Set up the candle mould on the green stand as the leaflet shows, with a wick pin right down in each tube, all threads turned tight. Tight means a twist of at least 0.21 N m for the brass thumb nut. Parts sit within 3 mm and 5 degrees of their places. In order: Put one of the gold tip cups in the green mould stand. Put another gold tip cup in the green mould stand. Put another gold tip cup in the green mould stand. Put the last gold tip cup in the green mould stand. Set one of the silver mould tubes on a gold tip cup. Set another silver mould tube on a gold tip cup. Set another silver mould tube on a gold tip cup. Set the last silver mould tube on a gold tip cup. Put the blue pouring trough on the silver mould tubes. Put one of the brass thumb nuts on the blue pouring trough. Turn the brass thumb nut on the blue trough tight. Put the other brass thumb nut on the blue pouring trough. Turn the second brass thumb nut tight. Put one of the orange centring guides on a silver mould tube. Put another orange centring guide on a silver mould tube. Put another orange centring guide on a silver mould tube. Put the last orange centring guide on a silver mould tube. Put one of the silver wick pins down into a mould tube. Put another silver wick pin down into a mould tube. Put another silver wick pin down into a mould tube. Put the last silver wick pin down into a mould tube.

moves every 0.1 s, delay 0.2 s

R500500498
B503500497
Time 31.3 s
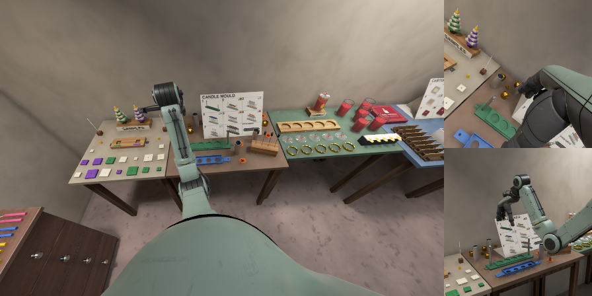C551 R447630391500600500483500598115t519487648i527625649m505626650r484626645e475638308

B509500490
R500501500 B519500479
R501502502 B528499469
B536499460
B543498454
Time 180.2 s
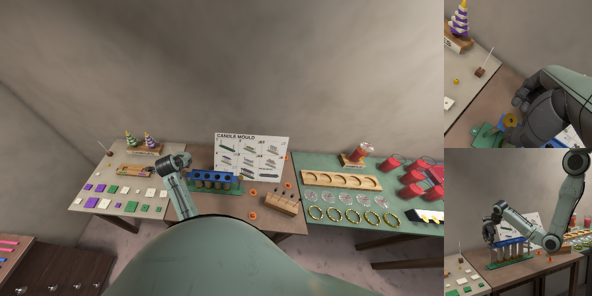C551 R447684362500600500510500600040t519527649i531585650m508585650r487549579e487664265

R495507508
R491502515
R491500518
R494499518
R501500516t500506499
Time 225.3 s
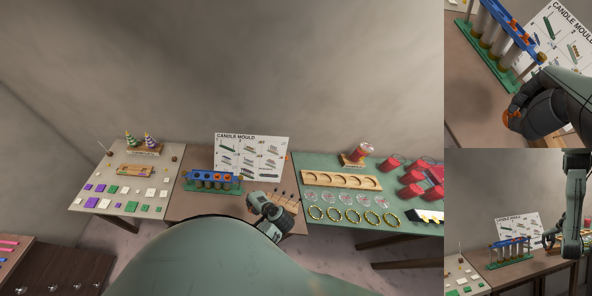C551 R538702320501600500472500596004t520545648i531568650m508568649r487549570e488666236

R477459517500502501500r499502499
R474462518500503501500
R470467520500504501500
R467479522500504501500
R465491524500505501500
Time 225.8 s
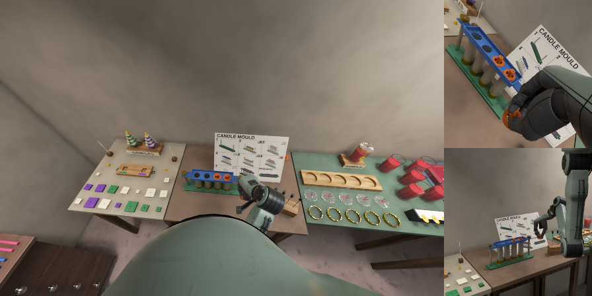C551 R525679328501600500477500597004t520545648i531568650m508568649r486552568e494667240

R463497525501505501500
R462499526501505501500
R461501526501505501500
R460501528501505500500
R459503529501505500500
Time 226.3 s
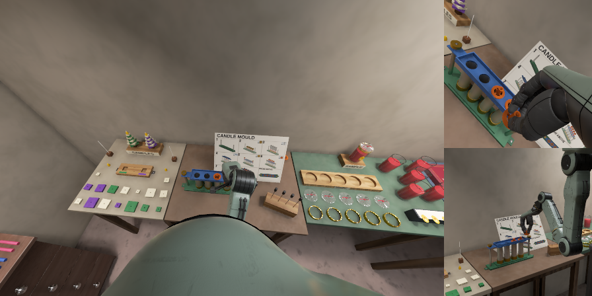C551 R503673343500600499487501599004t520545648i531568650m508568649r486552568e498667247

R459507528501505501500
R465515523500504501500
R474522517
R485524510501501500500
R495521504
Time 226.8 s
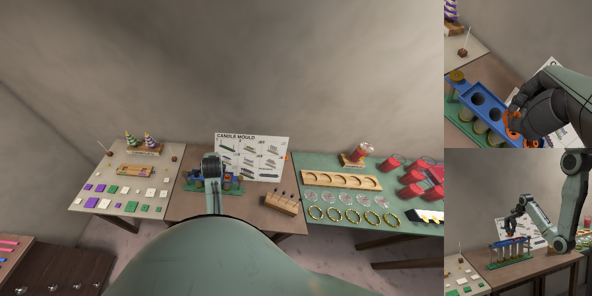C551 R482677357500600499496501600004t520545648i531568650m508568649r486552568e497666256

R500514501
R502507500
hold
hold
hold
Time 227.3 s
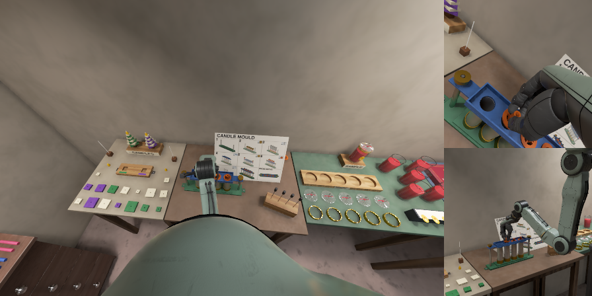C551 R479685359500600500497500600004t520545648i531568650m508568649r486552568e497666253

R500502499502500501500
R500504498504500502500
R500505497504500502500
R500505498503500501500
R500506499
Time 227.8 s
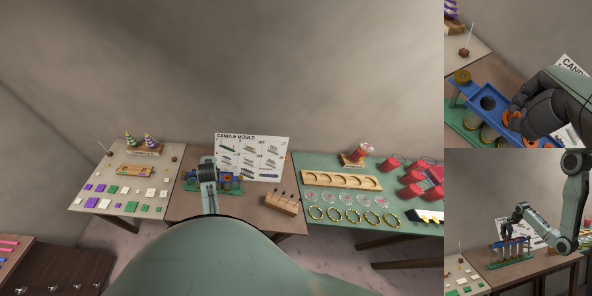C551 R479686358499600503497497600004t520545648i531568650m508568649r486552568e497667250

R500507500
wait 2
Rt500507499m499497499
R500500500t500502500i500499500m500499500
Rt500499500i500501500m500501500
hold
Rt500499499m500501499
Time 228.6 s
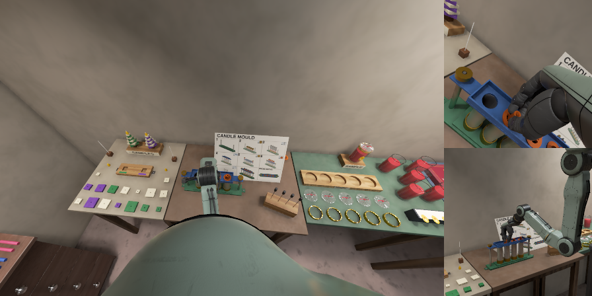C551 R479688358498600505497495600006t520543649i531569650m508569650r486552568e498667247

Rt500499500i500501500m500501500
Rt500497500i500503500m500503500
Rt500495500i500505500m500505500
Rt500494500m500504500
Ri500502500m500502500
R500496499t500494501
R500488499t500494501
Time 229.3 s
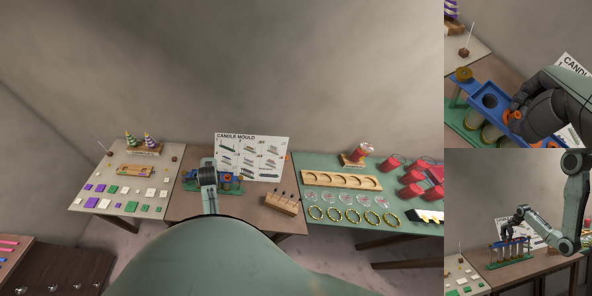C551 R479688358498600505497495600012t520542647i531573650m508573649r486552568e498667247

R503480500t500490502i500502500m500503501r500498505
R508473502t500495501r500499506
R517469504500499499500t500500501r500499506
R529468507t500502500r501499506
R538469508500498499500r501498505
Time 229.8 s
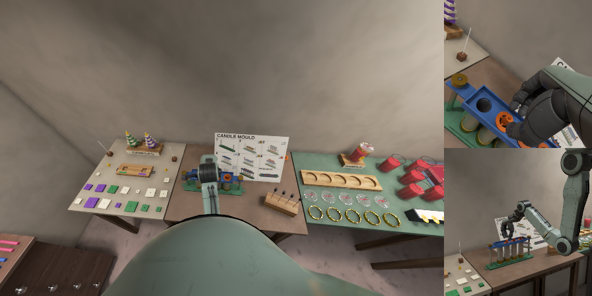C551 R482678359498600506496494600023t520533649i531575650m508576650r486551573e497666253

R543471508500498499500r500498505
R545473509500498498500
R546475510500498498500
R546478510501498498500
R548480510501498498500
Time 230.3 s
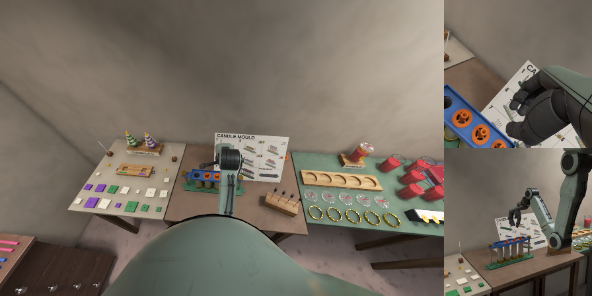C551 R504662363500600507492493599021t520536649i531576650m508576650r486548580e502664268

R549483509501498498500
R550487510501498498500
R550491511501498497500
R550495512501497497500
R549499515501497497500
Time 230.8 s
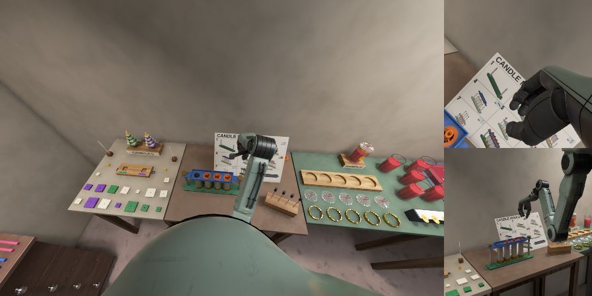C551 R531653369503600509488492599021t520536649i531576650m508576650r486548580e515659281

R548500519502498497500
R547500522502498497500
R546500524502497497500
R545500527502497498500
R544500529502498498500
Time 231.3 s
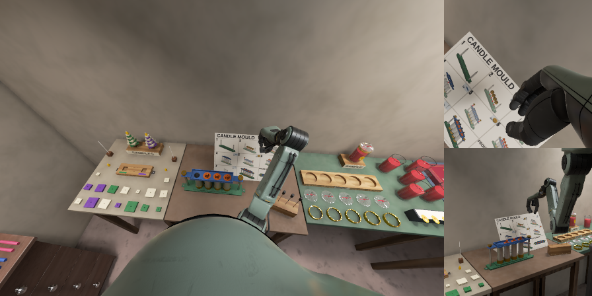C551 R558652379507599511482491598021t520536649i531576650m508576650r486548580e529651290

R543500529502498497500
R542500530502498497500
R541500530503498497500
R540501529503498497500
R537503527502498498500
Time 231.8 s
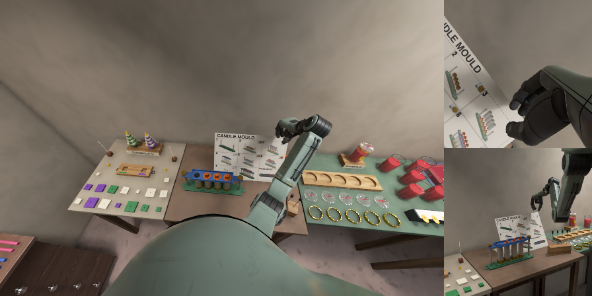C551 R581653393509599513477489597021t520536649i531576650m508576650r486548580e541640299

R533504524502499498500
R529505521502499498500
R525506519502499498500
R521509517502499498500
R519512515
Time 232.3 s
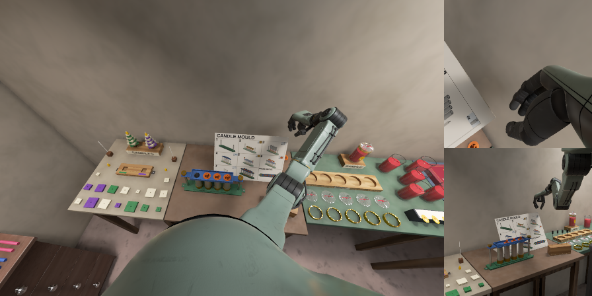C551 R602655408511598516472488595021t520536649i531576650m508576650r486548580e555620309

R516514512
R510514509501500499500
R504512505
R500506502
R498502501501500499500
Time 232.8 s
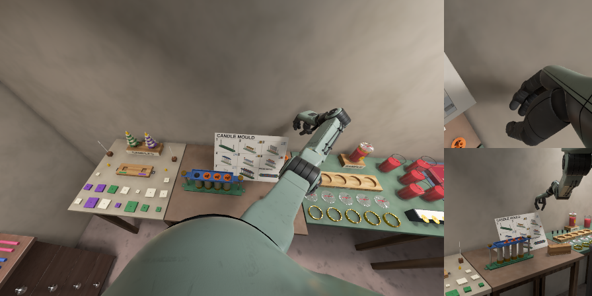C551 R611661414512598517471487595021t520536649i531576650m508576650r486548580e560609313

hold
hold
R500500500
hold
R500502500
R500506500e500505501
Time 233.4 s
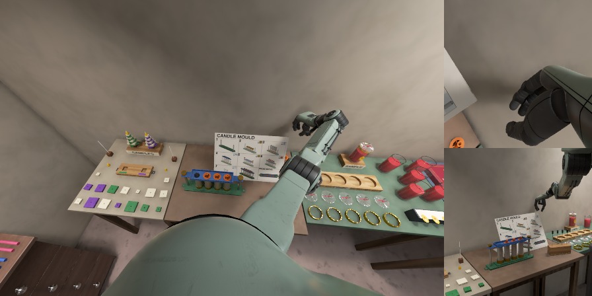C551 R611662415513598518471486595021t520536649i531576650m508576650r486548580e560609313

R500511500e500512500
R500517500e500517500
R500521500e500518500
R499523500e500518500
R499519500e500517500
